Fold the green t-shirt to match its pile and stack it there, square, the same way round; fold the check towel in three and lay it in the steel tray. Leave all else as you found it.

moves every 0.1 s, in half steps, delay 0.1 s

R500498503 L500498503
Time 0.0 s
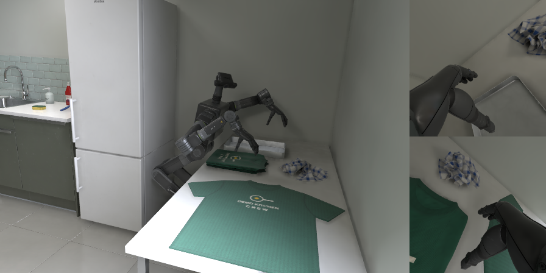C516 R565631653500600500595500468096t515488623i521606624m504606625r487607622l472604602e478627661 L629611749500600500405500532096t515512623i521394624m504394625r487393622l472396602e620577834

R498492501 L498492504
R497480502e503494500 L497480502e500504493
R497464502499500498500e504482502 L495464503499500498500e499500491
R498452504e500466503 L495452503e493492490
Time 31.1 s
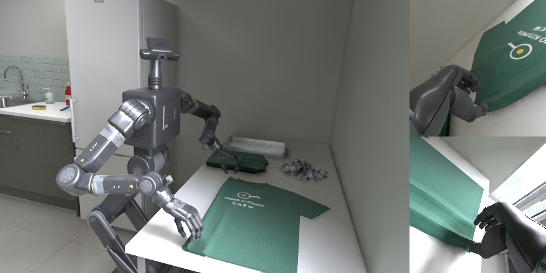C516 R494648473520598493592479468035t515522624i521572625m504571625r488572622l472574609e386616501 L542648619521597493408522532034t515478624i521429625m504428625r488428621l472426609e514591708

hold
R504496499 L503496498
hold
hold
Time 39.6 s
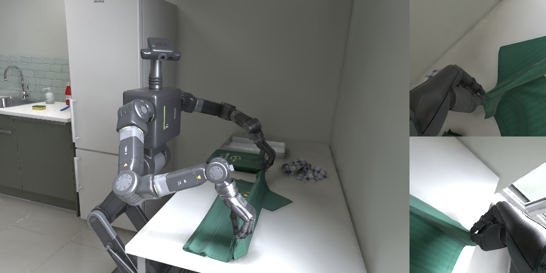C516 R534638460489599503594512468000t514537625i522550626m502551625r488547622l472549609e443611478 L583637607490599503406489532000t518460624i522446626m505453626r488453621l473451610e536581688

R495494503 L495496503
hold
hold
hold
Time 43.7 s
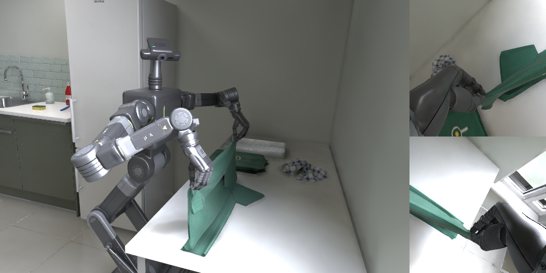C516 R497603473475596508592526469000t514537625i522550626m502551625r488547622l472549609e417584465 L546603619476597508408475531000t518460624i522446626m505453626r488453621l473451610e529565701

hold
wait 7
R507498500 L509500499
R517500496 L517500496
R524502493 L524502493
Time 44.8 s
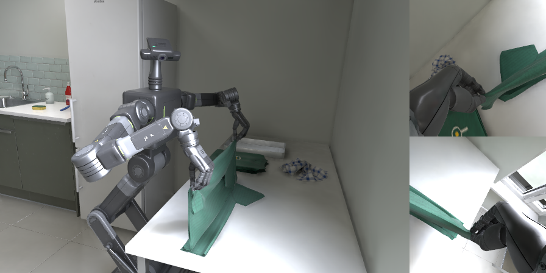C516 R497603472475596508592526469000t514537625i522550626m502551625r488547622l472549609e418584465 L546603619476597508408475531000t518460624i522446626m505453626r488453621l473451610e529565701

R527502490 L529502492
R530502491 L531504492
R530504491 L531504492
R531506492 L530506491
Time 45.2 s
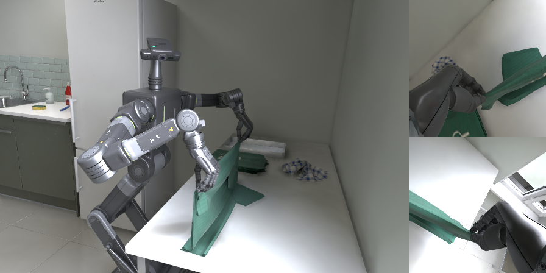C516 R503604470475596508591526469000t514537625i522550626m502551625r488547622l472549609e423585464 L552604618476597508408474531000t518460624i522446626m505453626r488453621l473451610e531566699

R530506491 L530508491
R531510492 L531510492
R533512491 L533514491500500500500
R533518491 L533518491
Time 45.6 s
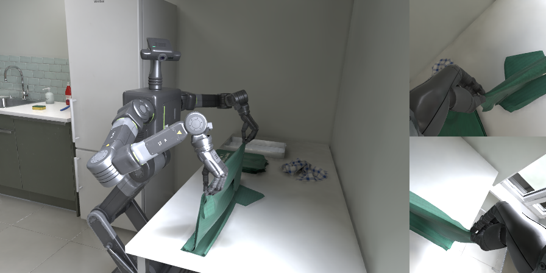C516 R509605469475596508591526470000t514537625i522550626m502551625r488547622l472549609e430588465 L558605615476597508408474531000t518460624i522446626m505453626r488453621l473451610e533567696

R532520490500502500500 L531522492501500502500
R530526491 L530526491
R530530491501500502500 L530530491
R531536492 L533536491
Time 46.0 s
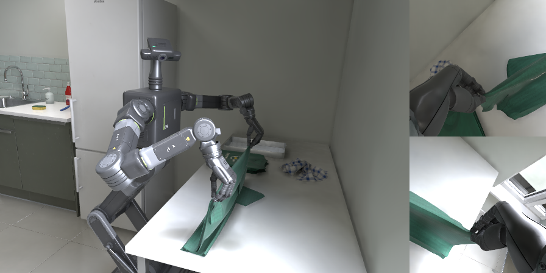C516 R515610466474596509591527469000t514537625i522550626m502551625r488547622l472549609e436591466 L564610613475596509409473531000t518460624i522446626m505453626r488453621l473451610e535569693

R533536491 L533538491500500500500
R533538491498500501500 L531540492500500503500
R532540490 L530540491e509510481
R530542491 L533542491
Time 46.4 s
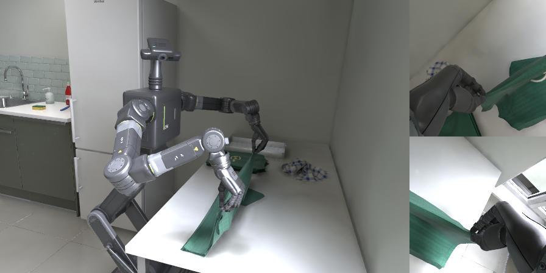C516 R522618464473596509591528469000t514537625i522550626m502551625r488547622l472549609e441594468 L571618611474596509409472531000t518460624i522446626m505453626r488453621l473451610e536572690

R529540492500500500500 L530540491
R518526494 L518526494500500500500
L506508501
hold
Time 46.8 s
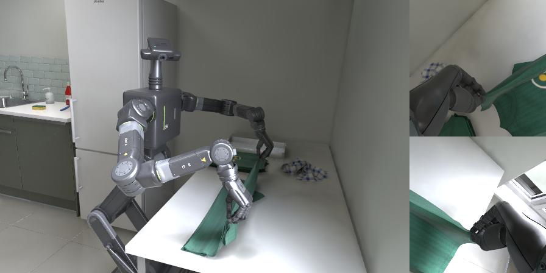C516 R527625463472596509591529470000t514537625i522550626m502551625r488547622l472549609e445597470 L576625609473596509409471531000t518460624i522446626m505453626r488453621l473451610e538575686

hold
L498498501
hold
hold
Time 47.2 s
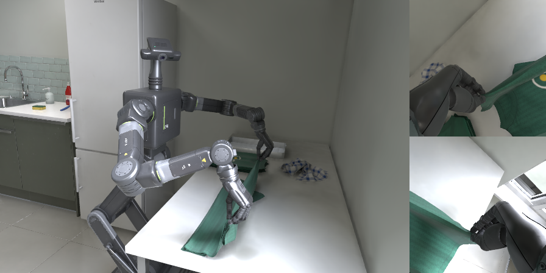C516 R527625462473596509591529469000t514537625i522550626m502551625r488547622l472549609e445597470 L577625609473596509409472531000t518460624i522446626m505453626r488453621l473451610e538575687

hold
hold
hold
hold
hold
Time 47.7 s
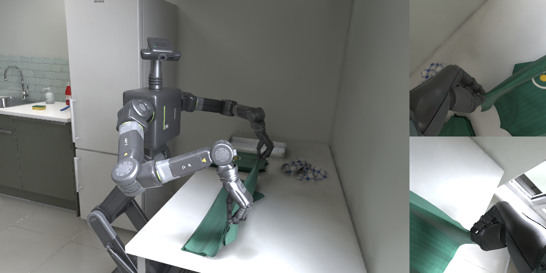C516 R528626462473596509591529469000t514537625i522550626m502551625r488547622l472549609e445597470 L577625609473596509409472531000t518460624i522446626m505453626r488453621l473451610e538575686

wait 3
R513512498 L510514497
R525528494501500502500 L524530493
R535540490 L535540490501500502500
R536538489 L537538490
R535536490498500501500 L535536490501500502500
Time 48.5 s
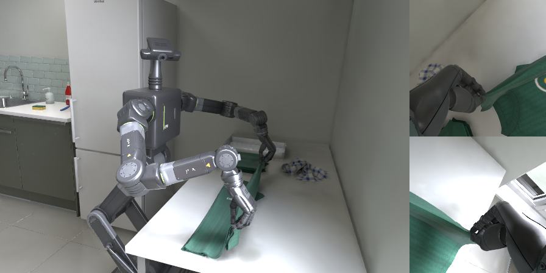C516 R531629461472596510591530470000t514537625i522550626m502551625r488547622l472549609e449599472 L580629608473596509409471531000t518460624i522446626m505453626r488453621l473451610e539577684

R530536491 L531536492
R531536492 L530536491
R530534491500500500500 L530536491500500500500
R530534491 L530534491
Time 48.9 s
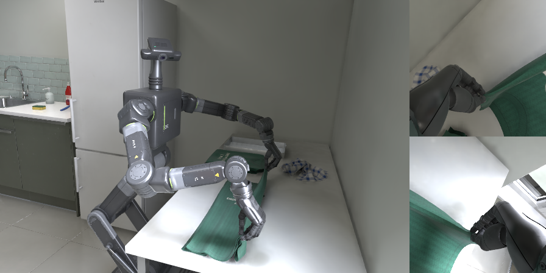C516 R539638459471595509590531469000t514537625i522550626m502551625r488547622l472549609e456601475 L588638606471595509410470530000t518460624i522446626m505453626r488453621l473451610e540580678

R530532491 L530534491
R530532491498500501500 L530534493500500500500
R529530492500500503500 L529532492
R527528493 L529528492501500502500
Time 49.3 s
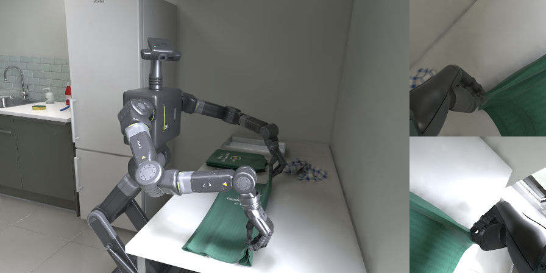C516 R545645456470595510590531470000t514537625i522550626m502551625r488547622l472549609e462601478 L594645603471595510410469530000t518460624i522446626m505453626r488453621l473451610e542583672

R527526493 L529526492
R527524493 L527524493
R527522493500500500500 L524524493
R524520493 L523520494500500500500
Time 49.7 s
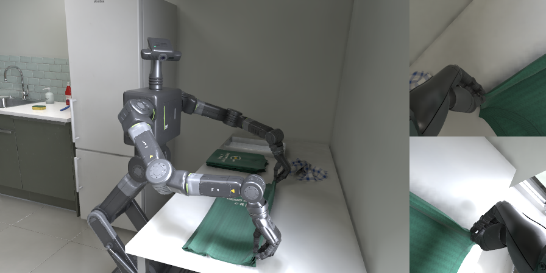C516 R551651455469595510590533470000t514537625i522550626m502551625r488547622l472549609e470600481 L600651602470595510410468530000t518460624i522446626m505453626r488453621l473451610e543586665

R524518493 L523520494
R523514494 L523516494e504500465
R521512495 L523514494e504500465
R518510494 L521508495e504500468
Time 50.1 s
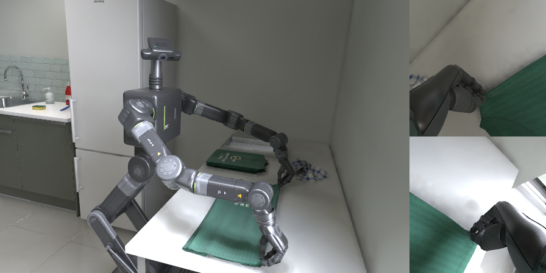C516 R556655453469594511589533470000t514538625i522550626m502551625r488547622l472549609e478597485 L605656600469595510410467530000t518460624i522446626m505453626r488453621l473451610e543587659

R517510496 L514508495
L509504499
hold
hold
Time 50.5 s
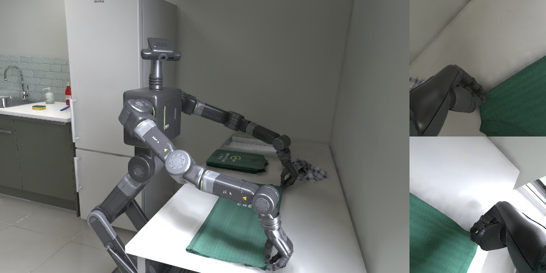C516 R559658452469594511589533470000t514538625i522550626m502551625r488547622l472549609e484594489 L608657599469595510410468530000t518460624i522446626m505453626r488453621l473451610e544587654

hold
hold
hold
hold
R495496503
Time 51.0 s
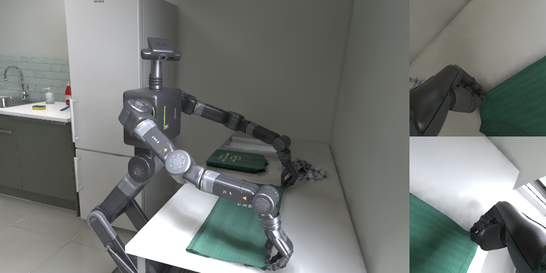C516 R559658452469594510590533470000t514538625i522550626m502551625r488547622l472549609e484594488 L608658599470595510410468530000t518460624i522446626m505453626r488453621l473451610e544587654

hold
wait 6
Rt506540478 Li496526487
Rt505532484i498483492m502494496r499504501l499504501 Lt502469484i497519491m500506495r499495501l499496500
Rt502509495i499503499m502507499r499515501l498511501 Lt499493496i499499499m499491499r499485502l498488501
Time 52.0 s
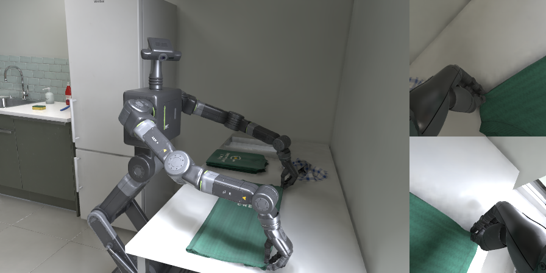C516 R559658452469594510590533470000t514538625i522550626m502551625r488547622l472549609e483594488 L608658599470595510410468530000t518460624i522446626m505453626r488453621l473451610e544587654

Rt501488500i500516501m501514500r499525502l500522500 Lt498514500i499485500m499478500r499475502l499480500
Rt501482500i501520499m501518500r500518500 Lt497520501i499483499r500483500l500481500
Rt500480502i501519499m500515501r501508498l501511499 L498496501t498523501i499484498m500483500r501492498
Rt500491500i500509499m500508500r501504498l501506499 Lt499510500i500493499m500493500r501496498l501494499
